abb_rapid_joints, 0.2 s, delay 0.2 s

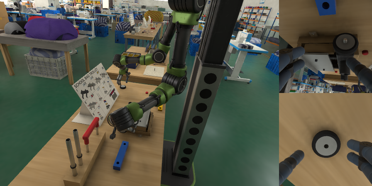R joints 5 8 73 -35 -99 -64, 471 -312 52, 1 2 -100, 51 86 2, 69, tips 0 -44 146, 12 43 147, -12 43 146. L joints 56 -9 96 50 -104 130, 282 328 122, -21 -61 -76, 96 -27 -5, 67, tips 0 43 145, 12 -42 147, -12 -42 147. Torso joints 707. Base. Camera 137 957 685, 12 -87 -49, -98 -18 7
T_ROB_R: MoveAbsJ [4.6,8.4,73.5,-34.9,-99.4,-64.3], vmax, fine, tool0;
T_ROB_R: g_MoveTo 69.5;
T_ROB_R: Set_thumb [0.0,-43.9,145.6];
T_ROB_R: Set_index [11.5,42.7,146.6];
T_ROB_R: Set_middle [-11.5,42.7,146.5];
T_ROB_L: MoveAbsJ [55.5,-8.9,95.7,49.6,-103.8,129.7], vmax, fine, tool0;
T_ROB_L: g_MoveTo 67.3;
T_ROB_L: Set_thumb [0.0,42.8,145.2];
T_ROB_L: Set_index [11.5,-41.5,146.7];
T_ROB_L: Set_middle [-11.5,-41.7,146.7];
Set_torso [706.7];
Set_base [0.0,0.0,0.0];

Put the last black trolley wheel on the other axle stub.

T_ROB_R: MoveAbsJ [4.5,10.1,65.2,-34.4,-94.0,-60.5], vmax, fine, tool0;
T_ROB_R: g_MoveTo 70.0;
T_ROB_R: Set_thumb [0.0,-44.1,145.6];
T_ROB_R: Set_index [11.5,42.3,147.1];
T_ROB_R: Set_middle [-11.5,43.2,146.5];
T_ROB_L: g_MoveTo 67.8;
T_ROB_L: Set_thumb [0.0,43.1,145.2];
T_ROB_L: Set_index [11.5,-41.9,146.8];
